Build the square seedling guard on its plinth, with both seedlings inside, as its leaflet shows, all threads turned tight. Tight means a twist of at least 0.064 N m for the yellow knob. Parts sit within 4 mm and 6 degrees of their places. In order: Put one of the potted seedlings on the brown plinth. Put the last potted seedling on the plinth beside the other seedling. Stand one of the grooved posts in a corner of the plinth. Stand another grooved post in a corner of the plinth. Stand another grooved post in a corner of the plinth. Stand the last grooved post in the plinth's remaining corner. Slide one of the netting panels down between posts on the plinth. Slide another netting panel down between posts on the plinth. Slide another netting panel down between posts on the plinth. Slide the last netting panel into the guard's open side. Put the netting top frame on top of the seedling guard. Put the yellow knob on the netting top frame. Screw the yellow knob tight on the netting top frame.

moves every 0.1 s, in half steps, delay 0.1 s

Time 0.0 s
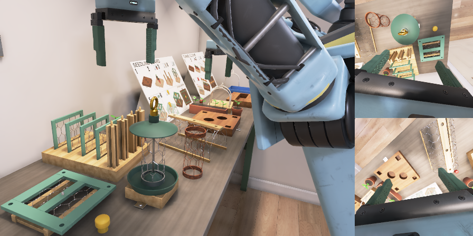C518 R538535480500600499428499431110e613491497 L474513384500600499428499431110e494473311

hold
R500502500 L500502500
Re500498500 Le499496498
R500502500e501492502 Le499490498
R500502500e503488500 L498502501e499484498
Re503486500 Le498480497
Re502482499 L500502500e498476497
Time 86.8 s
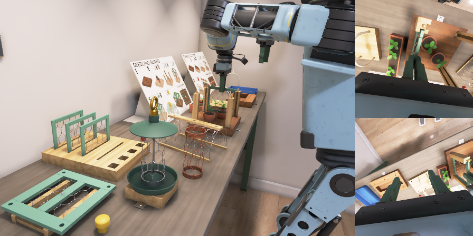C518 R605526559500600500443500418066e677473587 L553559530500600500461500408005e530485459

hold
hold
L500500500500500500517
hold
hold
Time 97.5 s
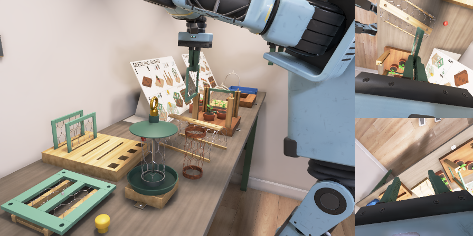C518 R612527541500600500428500430066e687473554 L520528479500600500407500538005e490470409

L588478557e533478580
L588482554500502500500e538480581
L588482554e543482580
L588480557e549484578
L588482557e554484575
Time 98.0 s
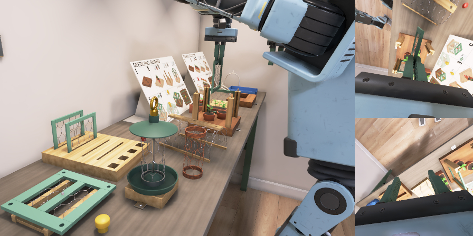C518 R612526541500600500428500430066e688473554 L544522495499600500408500538005e501464431

L588482554
L578494547502502499500
L564508539
L537522522
L512526509
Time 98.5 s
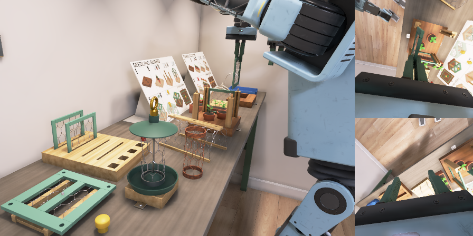C518 R612526541500600500428500430066e688473554 L563522506500600500408500539005e514464447

L501518502
hold
hold
hold
L494508499
L490516497500500503500
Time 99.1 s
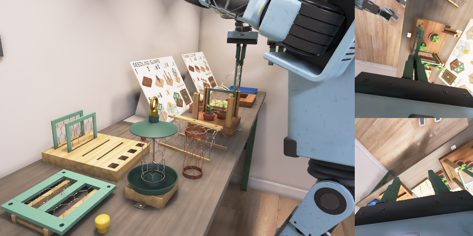C518 R612526541500600500428500430066e688473554 L563525506500600500408500539005e514466447

L493518498
L497518500e500502500
L500518500e498502501
L502514499e498504501
L500514500e498508501
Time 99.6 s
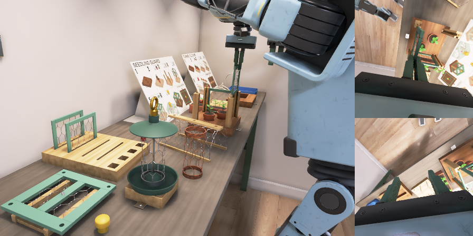C518 R612526541500600500428500430066e687473554 L562530506499600500408499539005e513467448

L498510501e500504500
L500510500
hold
hold
hold
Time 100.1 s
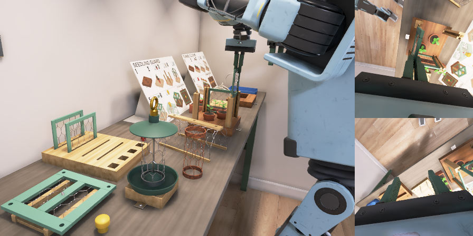C518 R612526541500600500428500430066e688473554 L562532506499600500408499539005e513468448

L499520498
L499542498
L500562500
L500574500
L500578500e499536508
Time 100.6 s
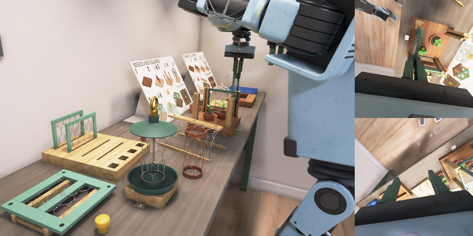C518 R612526541500600500428500430066e688473554 L562542506499600500408499539005e512475449

L499570498e500532507
L499554498e499528506
L500542500e501522504
L500530500e501516504
L500520500e501510502
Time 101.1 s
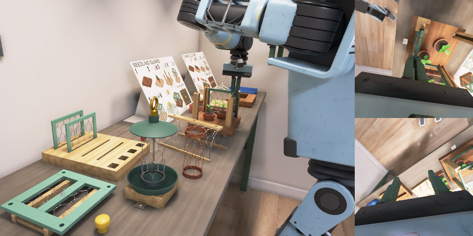C518 R612526541500600500428500430066e688473554 L561558506499600500408499539005e513482451

L500512500e500506500
hold
hold
hold
L499502498500500500517
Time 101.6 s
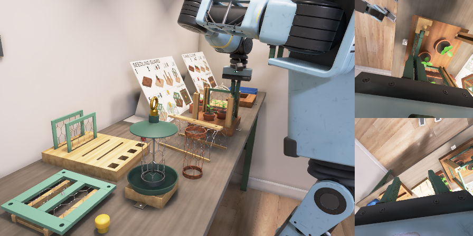C518 R612526541500600500428500430066e688473554 L561559506499600500408499539005e513482451

hold
hold
hold
L501496502
L501478502
